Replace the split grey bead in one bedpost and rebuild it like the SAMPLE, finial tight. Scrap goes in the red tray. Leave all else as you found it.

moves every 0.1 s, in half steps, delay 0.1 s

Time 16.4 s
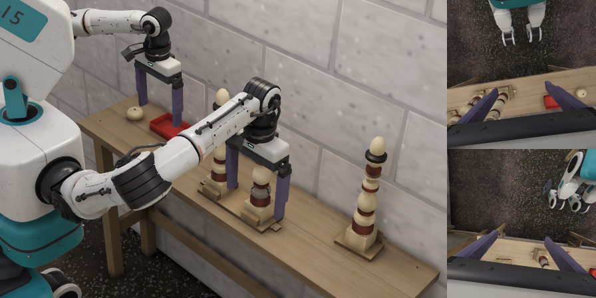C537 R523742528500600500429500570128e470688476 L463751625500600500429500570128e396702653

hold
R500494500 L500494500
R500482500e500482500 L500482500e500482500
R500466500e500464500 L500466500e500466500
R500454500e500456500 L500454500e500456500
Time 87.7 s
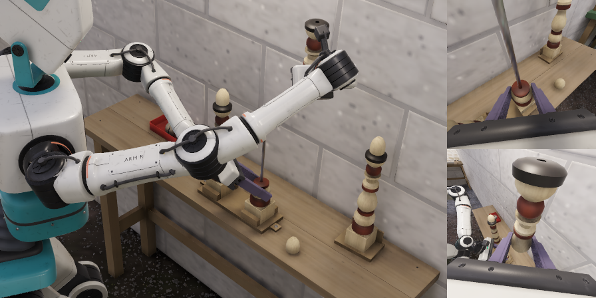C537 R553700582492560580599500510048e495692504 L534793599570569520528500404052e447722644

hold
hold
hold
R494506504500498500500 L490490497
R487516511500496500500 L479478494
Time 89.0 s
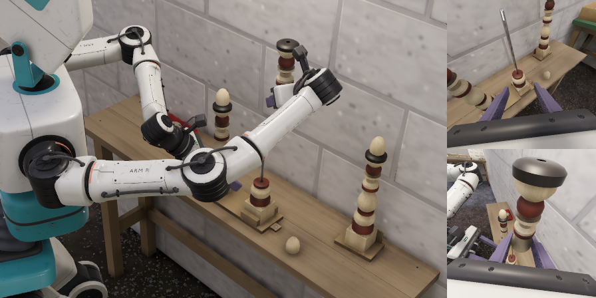C537 R539718594476560576595500530048e498704502 L513776590570569519527499404068e446711647

R463550531500484502500 L455478472
R472542524500488500500 L472486480
R481532514500492500500 L485494491
R491524507500496500500
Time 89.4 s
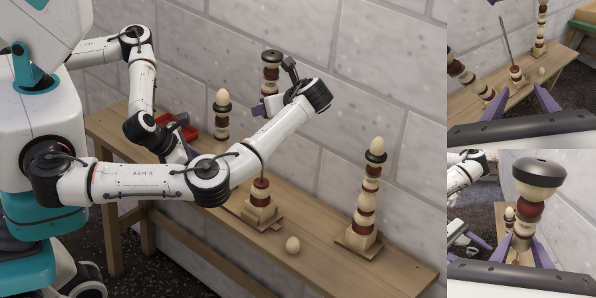C537 R530730602466560572591500543048e498710504 L503770583570569520527500404068e447709643

R496512502
hold
hold
hold
R502508500e500496498
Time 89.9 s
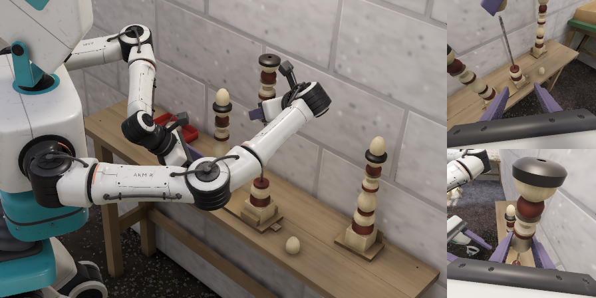C537 R529733602465560572590500543048e499711505 L503770583569569520528500404068e447708643

R502516500
R502518500
R500518500
R500512500
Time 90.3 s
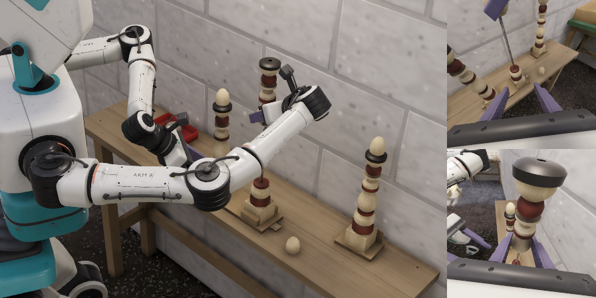C537 R529735602465560572590500543048e499712504 L503770583569569520528500404068e447709643

hold
hold
hold
R500516500
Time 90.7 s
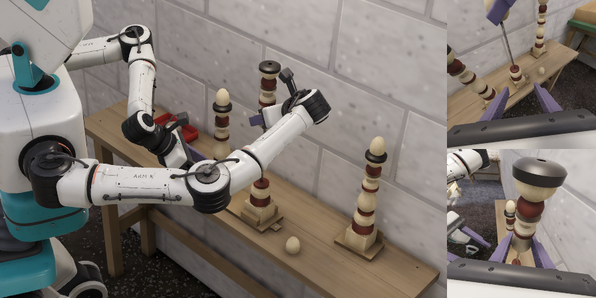C537 R529737602465560572590500543048e499713504 L503770583569569520528500404068e447709643

R500536500
R500558500
R500574500
R500586500
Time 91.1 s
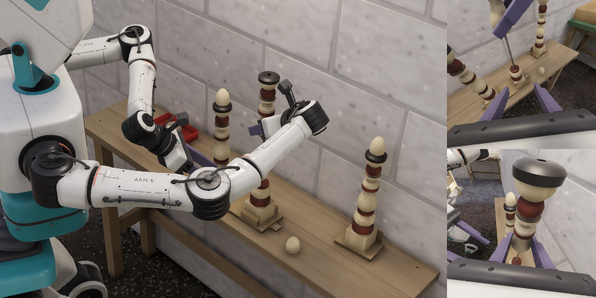C537 R529746602465560572590500543048e499716503 L503770583569569520528500404068e447709643

R500588500
R500588500
R500588500500500498500
R500584500
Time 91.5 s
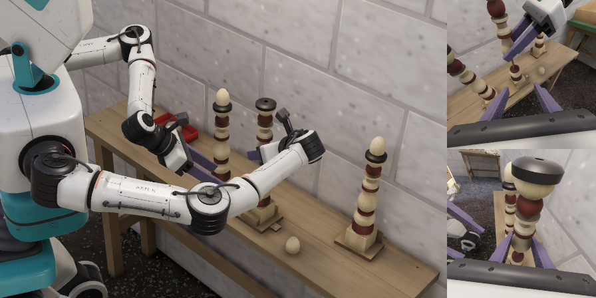C537 R529766602465560572590500544048e498726502 L503770583569569520528500404068e447709643

R500574500
R500554500
R500536500
R500518498
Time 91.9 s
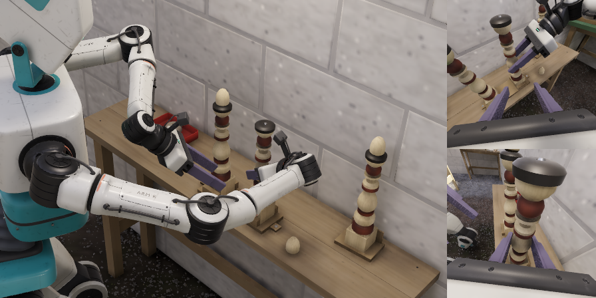C537 R529780602465560572590499544048e497733503 L503770583569569520528500404068e447709643

R500508498500500500524
hold
hold
hold
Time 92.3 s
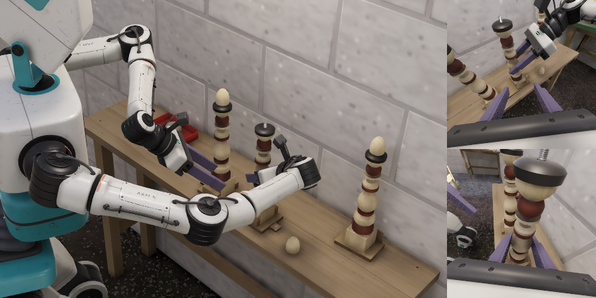C537 R529782602465560572590499544061e496734504 L503770583569569520528500404068e447709643

hold
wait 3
R505490490
R512480477
R519466462
